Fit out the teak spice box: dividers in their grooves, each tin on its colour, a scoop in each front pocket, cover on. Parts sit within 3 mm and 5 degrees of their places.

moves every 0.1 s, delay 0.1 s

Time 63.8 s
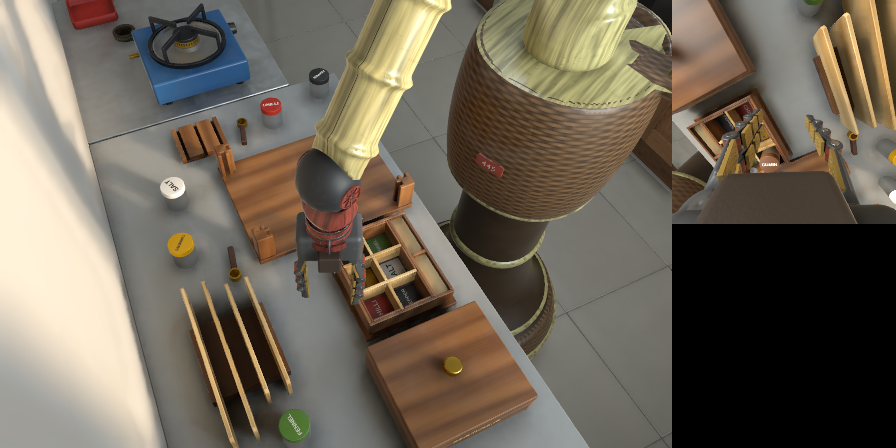C555 R499704355500600501400500496068e547553402

R485498451499483501500
R485499450499483501500
R485500451499483500500
R485500452499483500500
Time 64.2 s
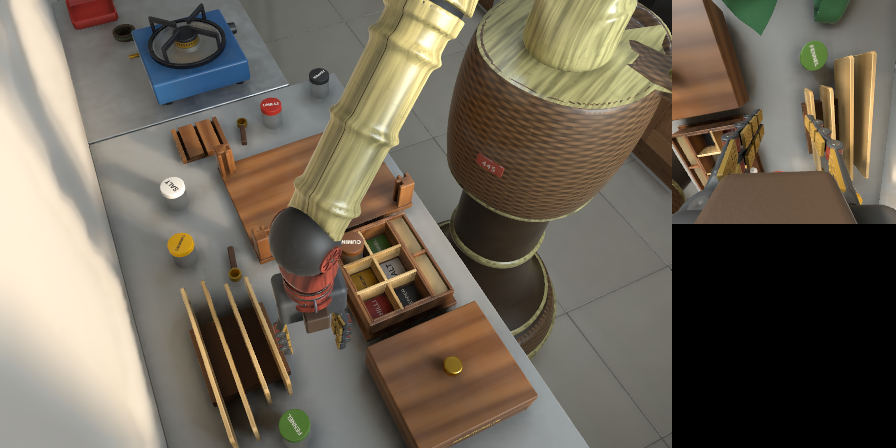C555 R493704332500600501404501470068e545564391

R486502454498484501500
R489505462498487501500
R492508472499490500500
R495509486499494500500
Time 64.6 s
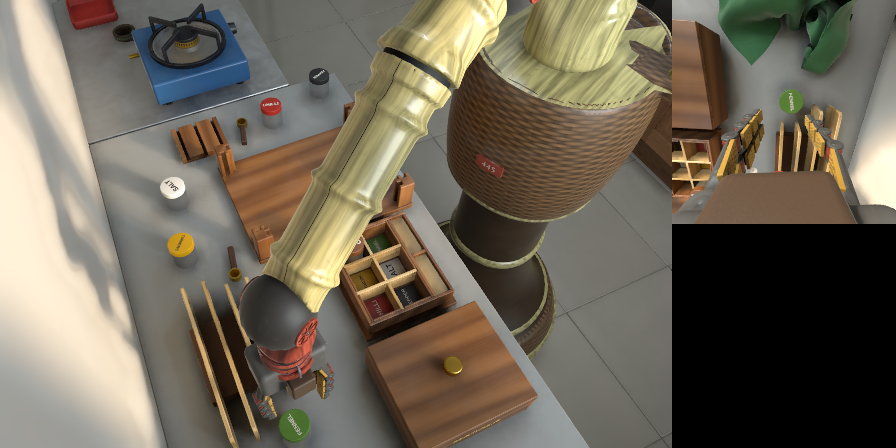C555 R487706312500600501414501449068e543578381

R498509496
R500505502
hold
hold
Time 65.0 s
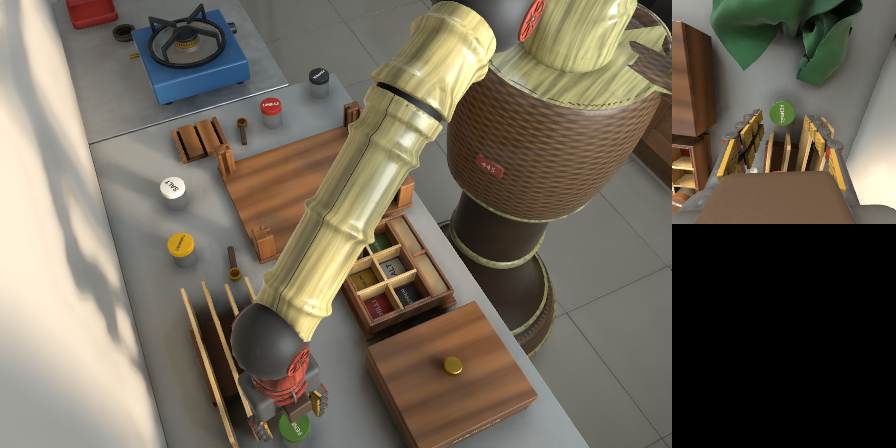C555 R485710308501600501417501444068e542585379

hold
hold
hold
hold
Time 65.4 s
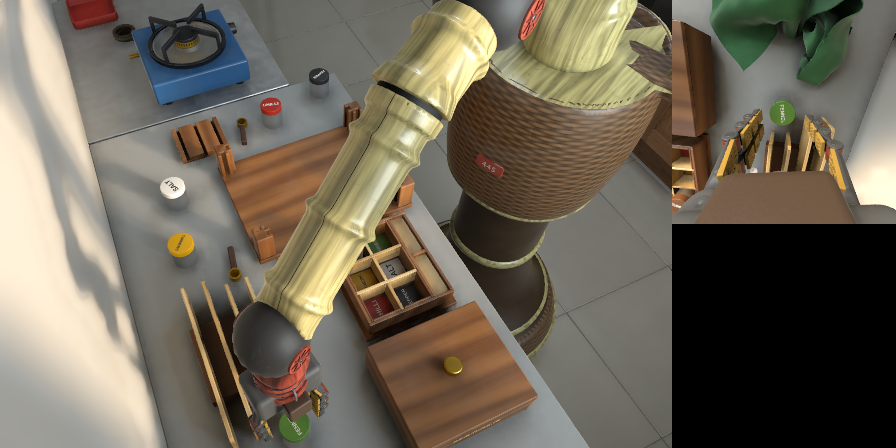C555 R485710308500600500417501444068e542585379

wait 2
R502502501
R504507500
R504513500
R502515500500500501470
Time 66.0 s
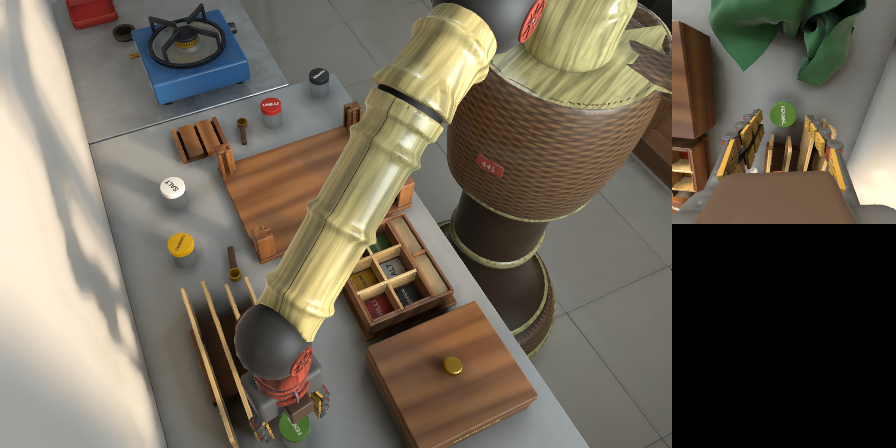C555 R486712308500600500417501444068e542586378

R501513501
R501508502499500500500
R500502502
hold
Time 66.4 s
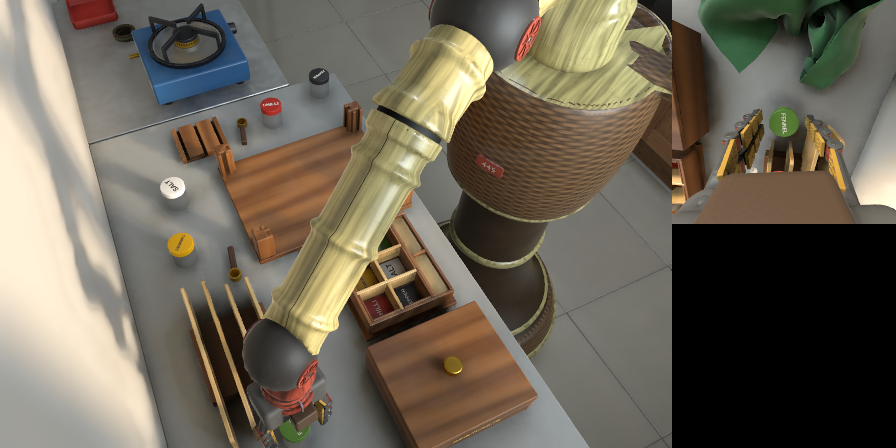C555 R487718307500600500417500444067e542590377

hold
hold
hold
hold
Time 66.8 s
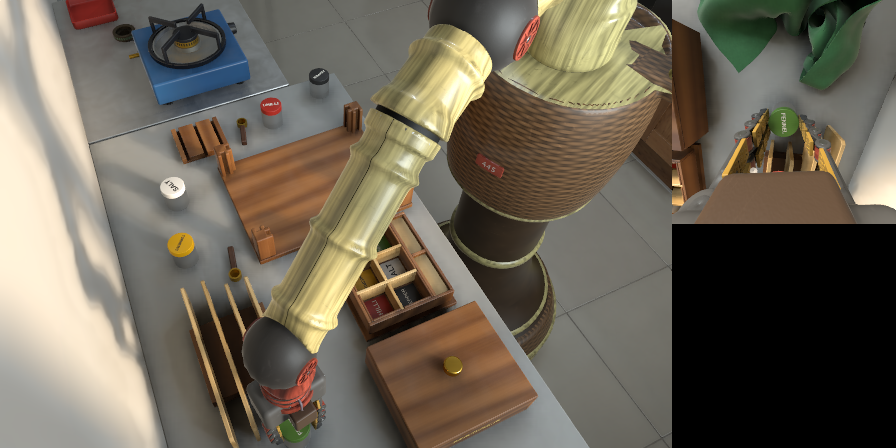C555 R487718307500600500417500444046e541590377

R501489502
R501478502500501500490
R501462503500506500500
R502452507500510500500
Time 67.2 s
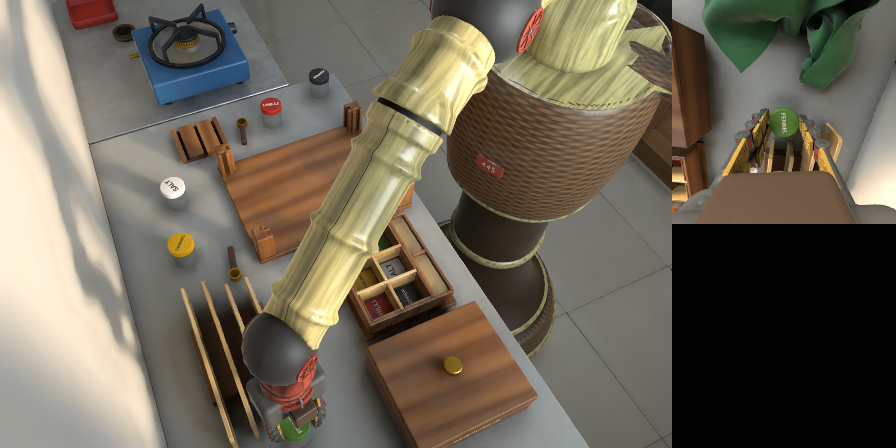C555 R487714307500600500417500445046e542587378

R505449515500512500500
R510455525500513499500
R515473538501514499500
R519490548501514499500
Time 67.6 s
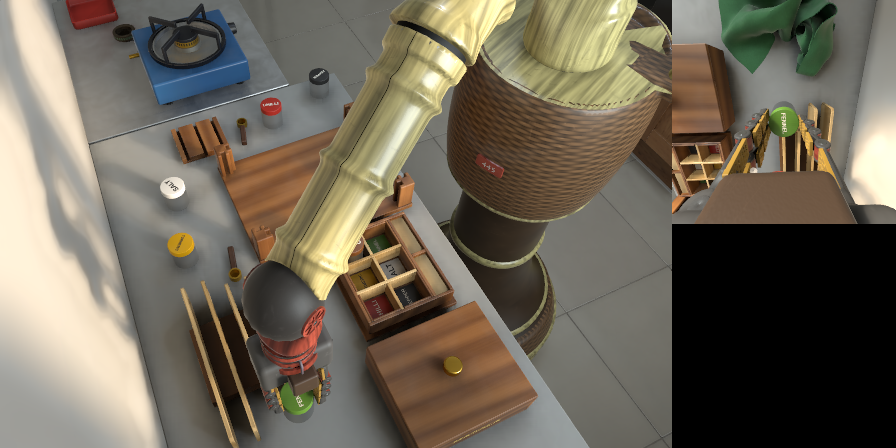C555 R488697312499600499409499458046e546568384

R521499553501513499500
R521499552500513500500
R522499552501513499500
R522498553501513499500
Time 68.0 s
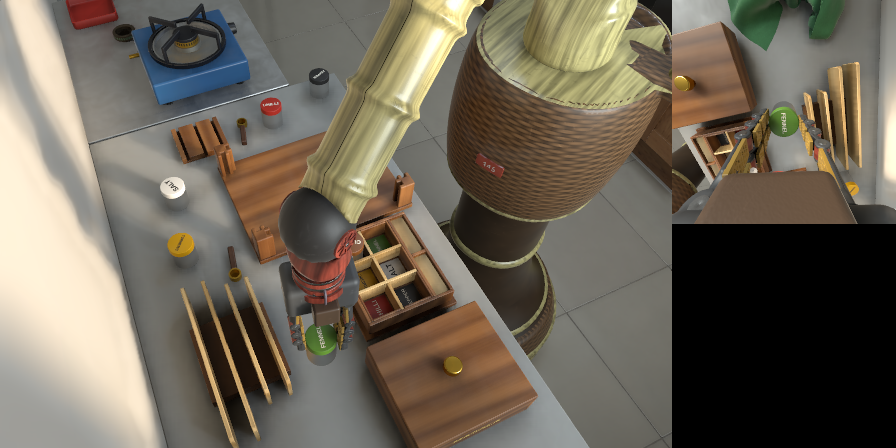C555 R498693334499600499402499480046e551553395

R521498552501513499500
R521498552501514499500
R521499552501514500500
R521499552500513500500
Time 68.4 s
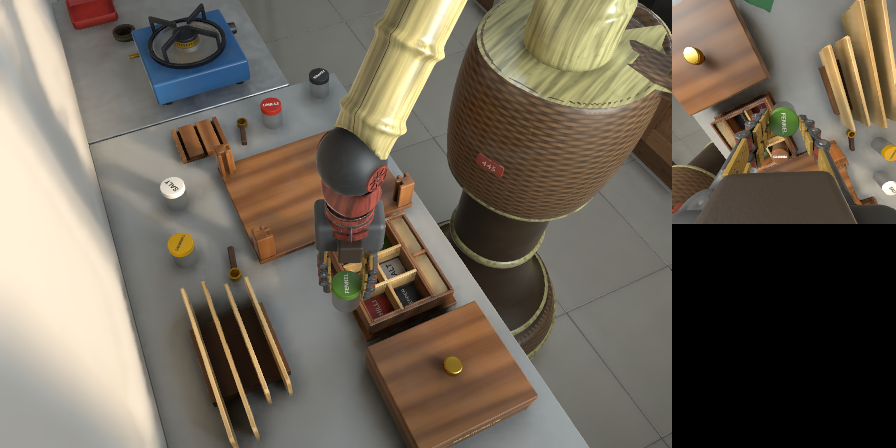C555 R508693357500600500400500500046e555543407

R521498553500513499500
R521498552501513499500
R521501551501513499500
R520505547501512500500
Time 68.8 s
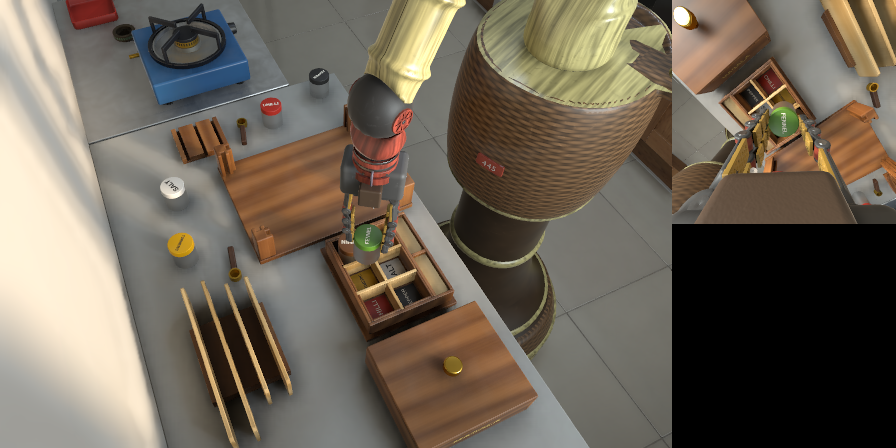C555 R517693379500600499402500520046e560535418

R514515534501510500500
R507524518501507500500
R503524507501504499500
R501515502
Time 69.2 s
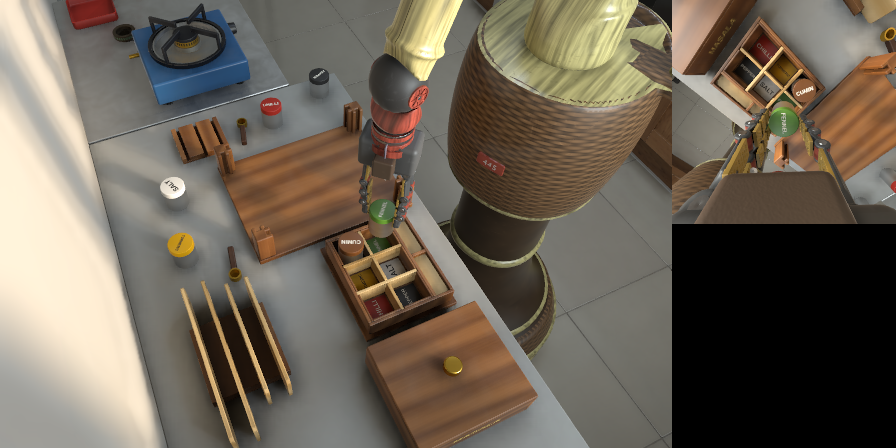C555 R523699394500600500406500535046e559536423

R501506501
hold
hold
hold
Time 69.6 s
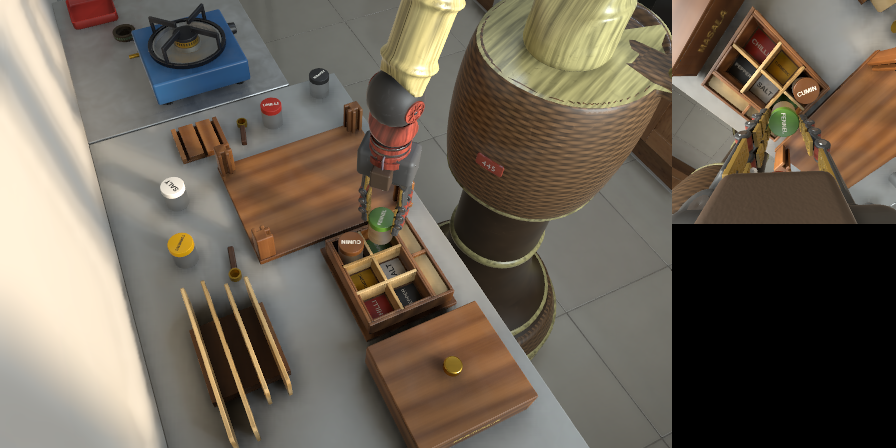C555 R523704394500600500407500536046e557539421

hold
hold
hold
R500498500
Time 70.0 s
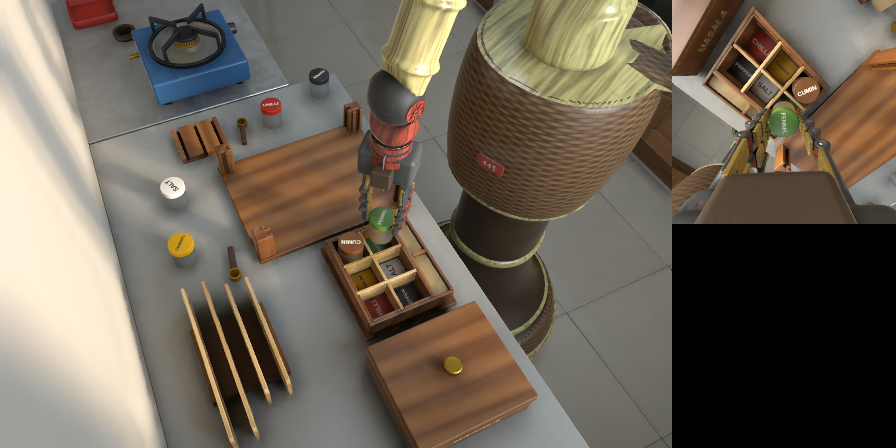C555 R523704395500600500407500536046e557539421

hold
hold
hold
R500504501
R501510501
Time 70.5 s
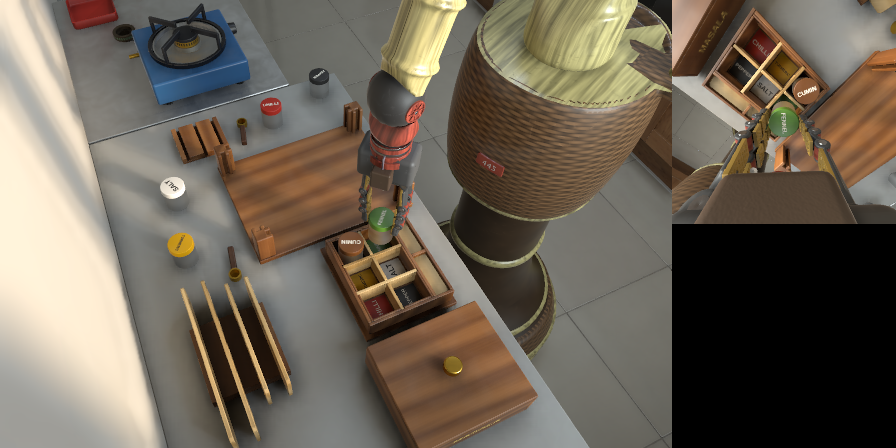C555 R523704394500600500407500536046e557539421

R501515502
R500516501
R501514501
R501511501
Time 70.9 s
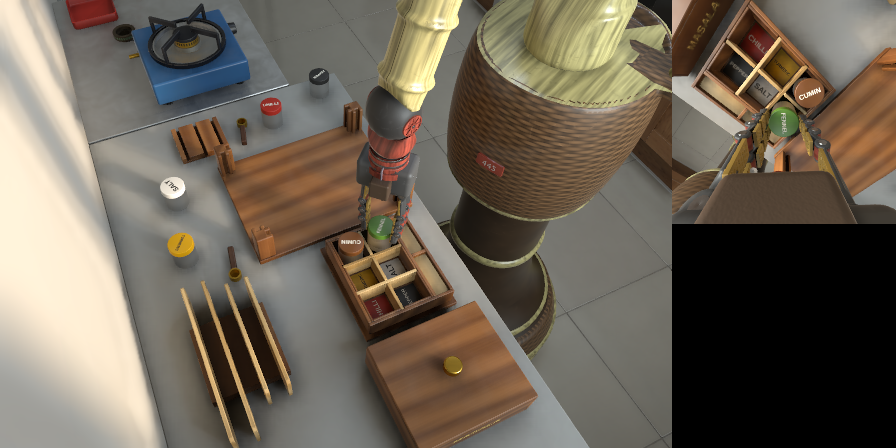C555 R523711394501600500407501536046e553544418

R500507501
R500505502
R501503501
R501502501500500500510
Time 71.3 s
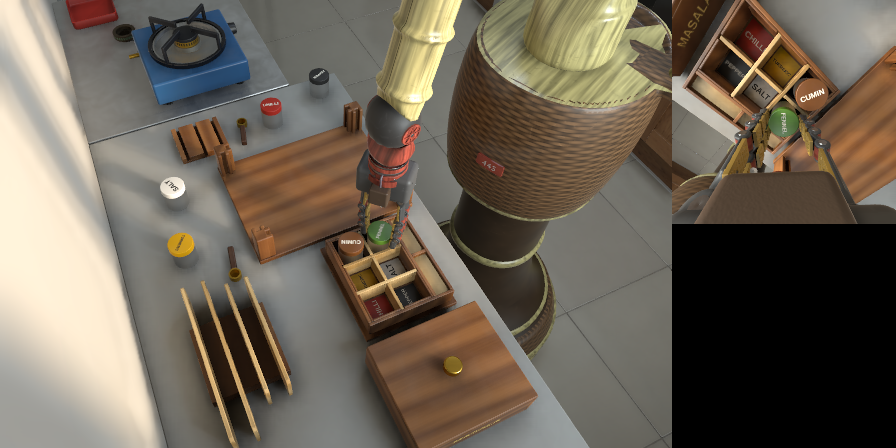C555 R523715395500600500407500536046e551547417

R500500501500500501509
R500499501
hold
hold
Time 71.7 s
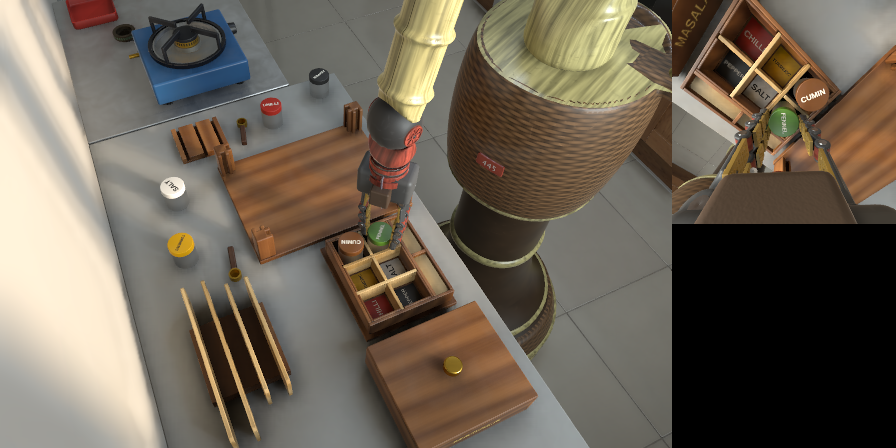C555 R523716394500600500407500536046e551548416

hold
hold
hold
Re492499496
hold
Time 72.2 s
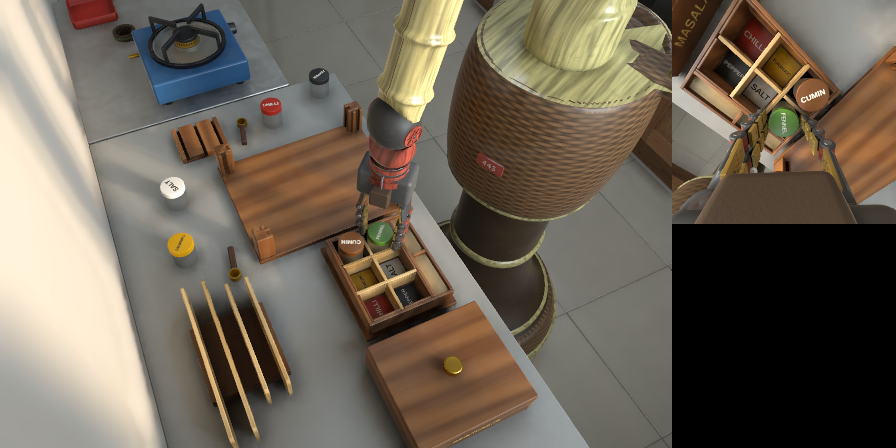C555 R523716394500600500407500536055e551548416

hold
R500490501
R498482501
R487475500
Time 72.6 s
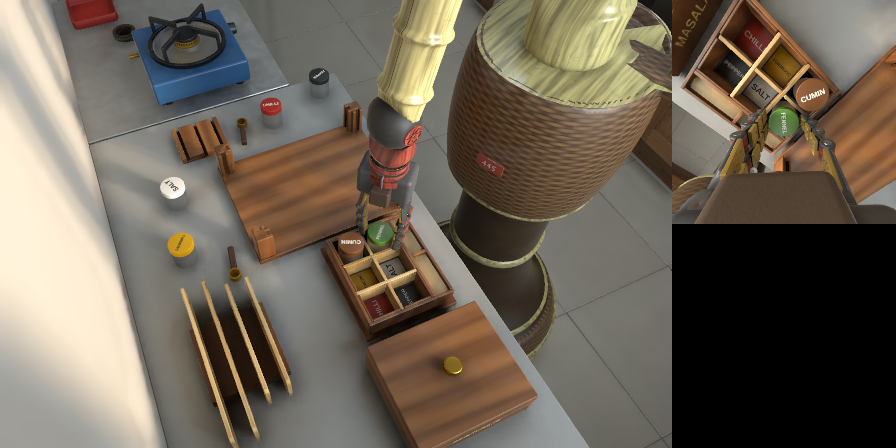C555 R523715394500600500407500536055e551546416

R473474500500500499513
R459480498
R451490498500500500500
R448495498
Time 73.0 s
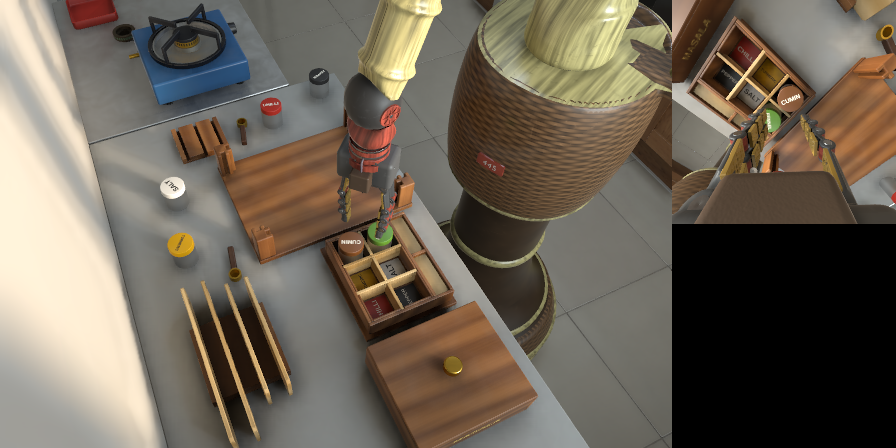C555 R515705394500600500407500536055e550542421

R448496499
R448497499
R449498499
R449498498
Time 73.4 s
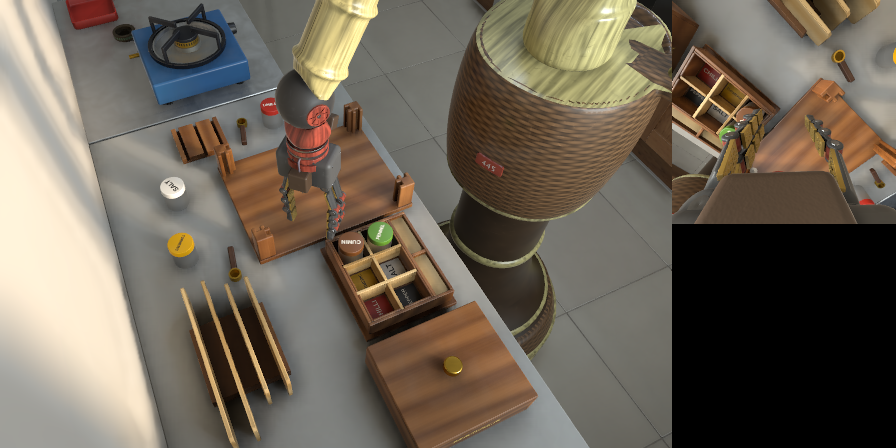C555 R489704393501600500407501536068e540547422

R449498498
R449498498
R449498497
R449499497
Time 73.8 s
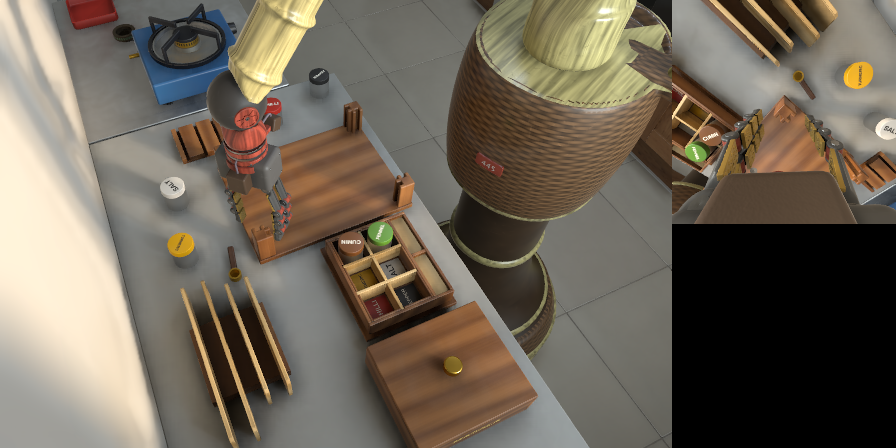C555 R469704392501600500407501536068e529556423

R450499498
R451500498
R453502498
R461505498
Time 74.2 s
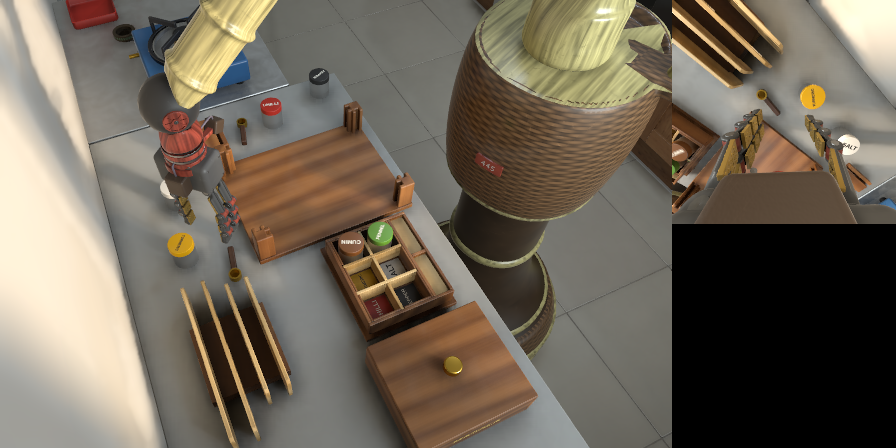C555 R443704391501600500407501536068e518568423

R471508498
R485509499
R498509500
R502504500
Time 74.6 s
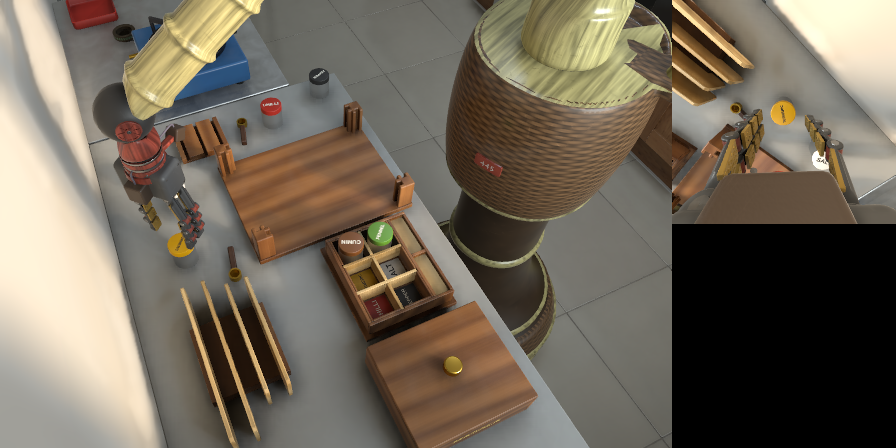C555 R429709390501600500407501536068e511581423

hold
hold
R502499500
hold
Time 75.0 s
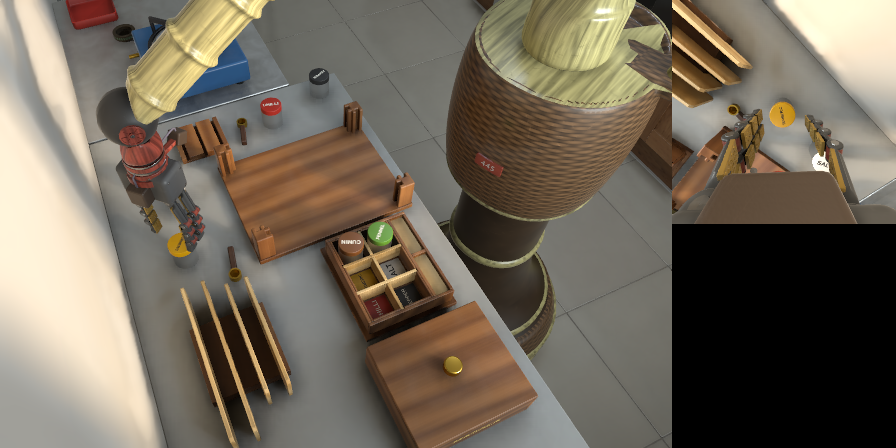C555 R429710390500600500407500536068e511581423

R503498500
R504498500
hold
R502498500
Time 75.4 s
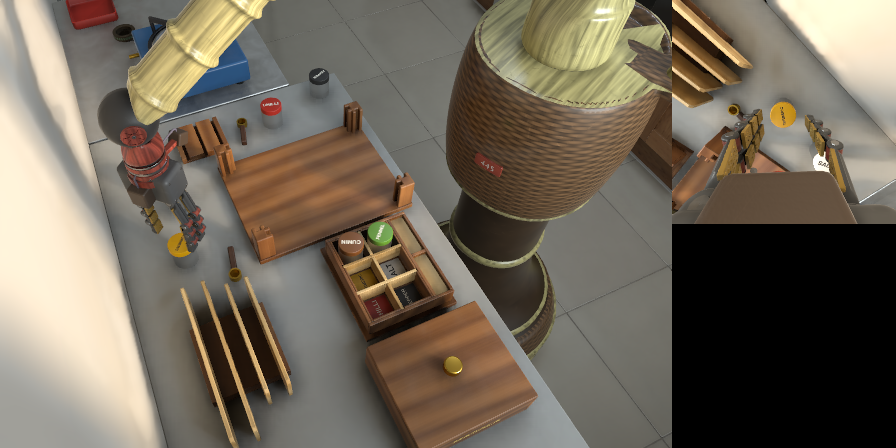C555 R430710390500600500407500536068e512581423

hold
hold
R502502500
R503506499
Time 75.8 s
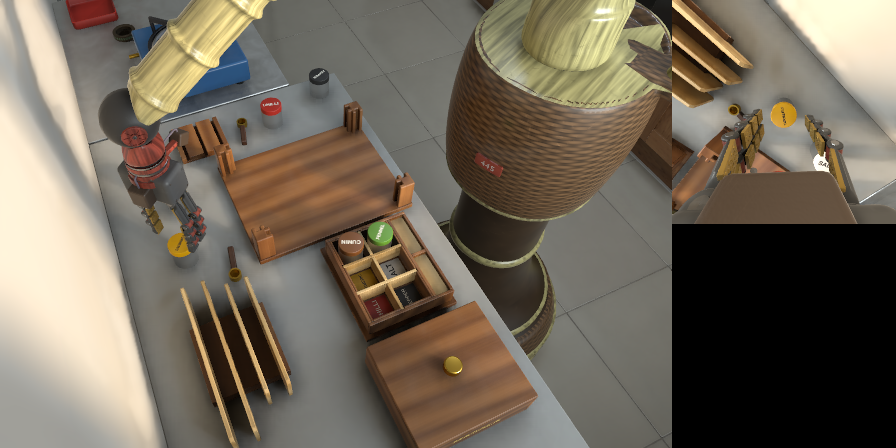C555 R430711390500600500407500536068e512581423

R504512499
R503515499500500500470
R502514500
R501508500
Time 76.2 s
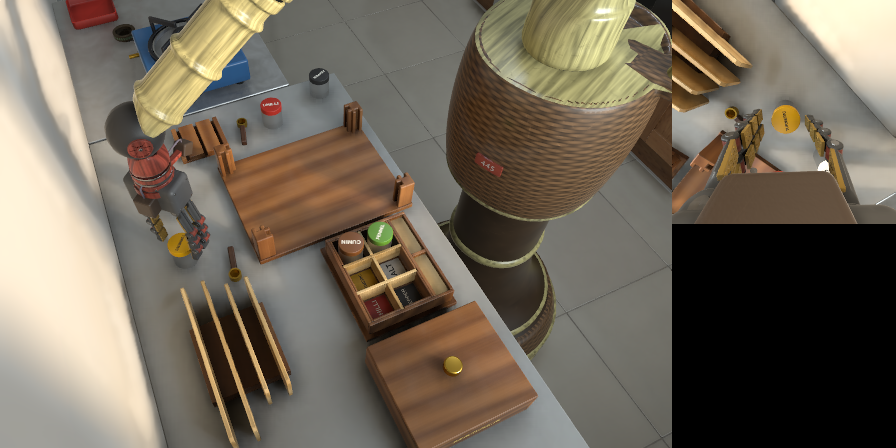C555 R431717390501600500407501536068e511585422

R501502501
hold
hold
R502498500
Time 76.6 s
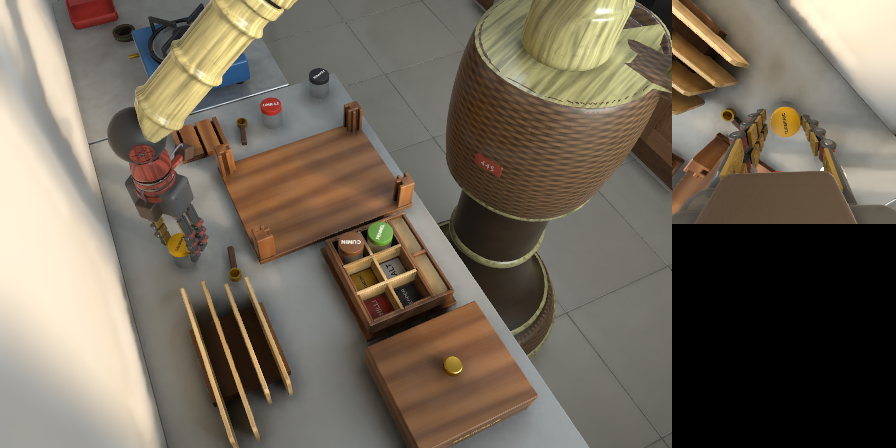C555 R430719390500600500407500536052e510587422

hold
hold
R502490500
R503479500
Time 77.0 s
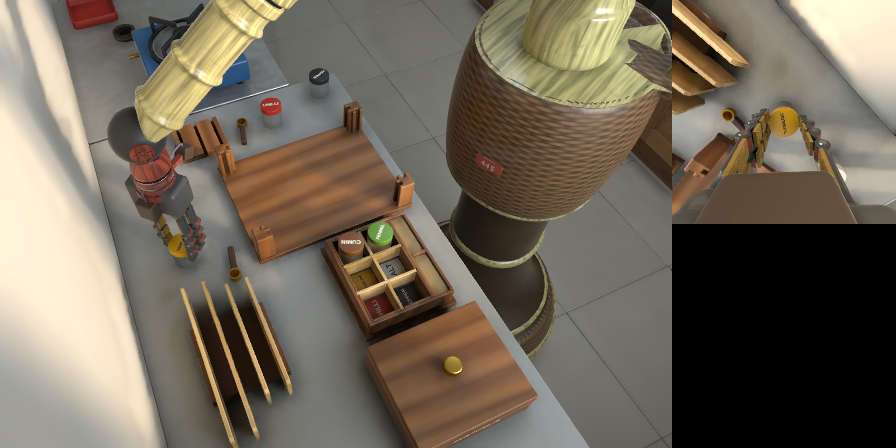C555 R431718390500600500407500536046e510587422

R507464499
R514455498
R526455496
R538462494
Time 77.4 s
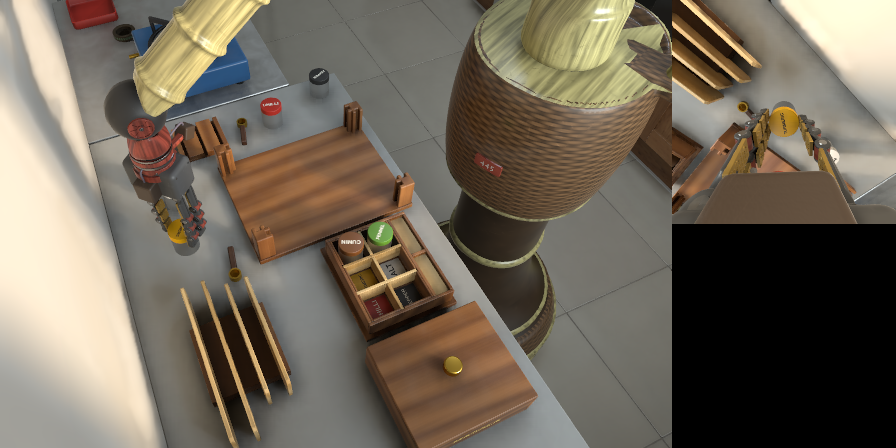C555 R434703389499600499407500536046e514575423

R547473492
R551482491
R553491491
R554495491
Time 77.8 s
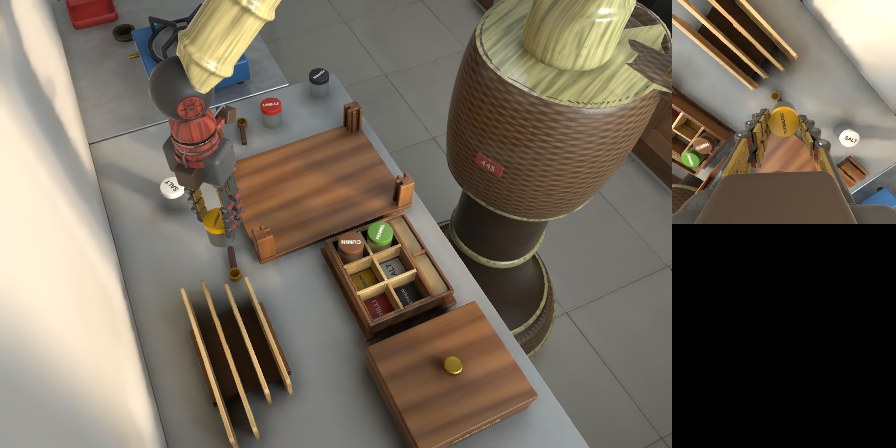C555 R452694386499600500407499536046e526557422

R555498491
R555498491
R555498491
R555498490
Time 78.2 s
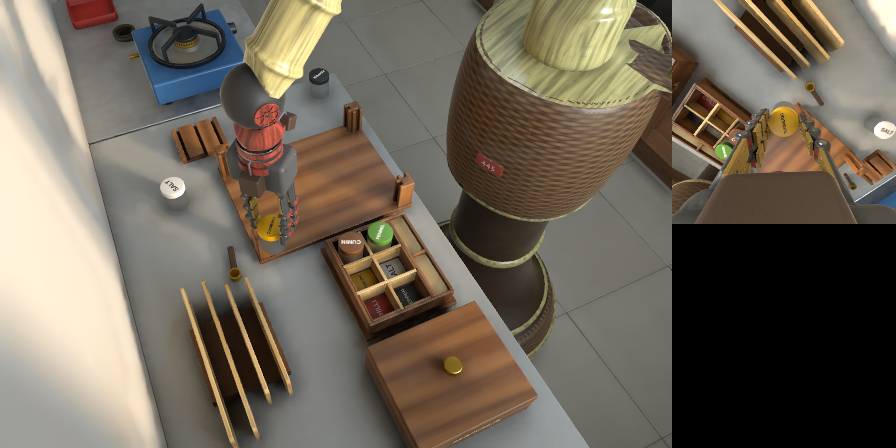C555 R478693381499600500407499536046e539547420

R554500491
R554502491
R553505492
R549508492
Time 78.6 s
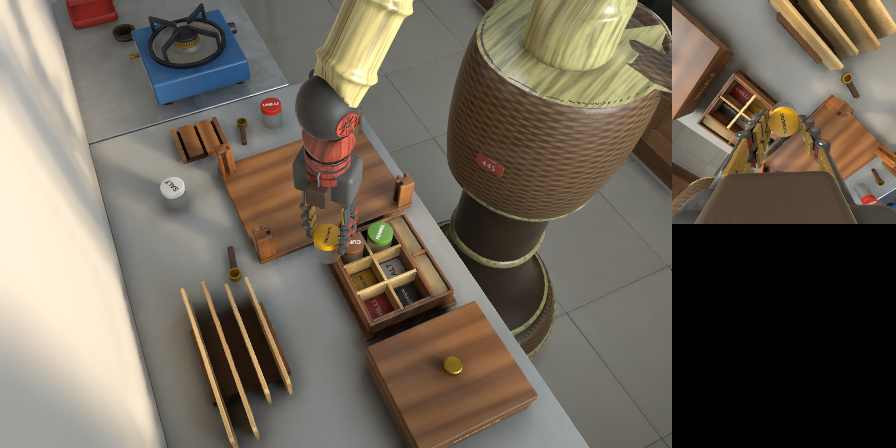C555 R502694377499600500407499536046e550541417

R537515494
R523520497
R511519500
R503513500
